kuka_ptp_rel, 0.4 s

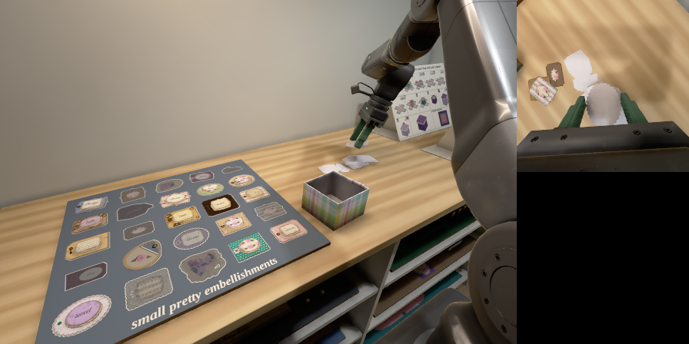R joints 36 62 45 22 77 -95, 611 -381 81, 17 32 -93, 81 -58 -6, 59. Torso joints 461. Base. Camera 85 276 403, 77 -41 -49, -48 -88 -1

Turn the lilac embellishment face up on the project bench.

PTP_REL {A1 -13.62, A2 -6.15, A3 14.39, A4 -26.69, A5 -9.49, A6 10.06}
GRIP(56.1)
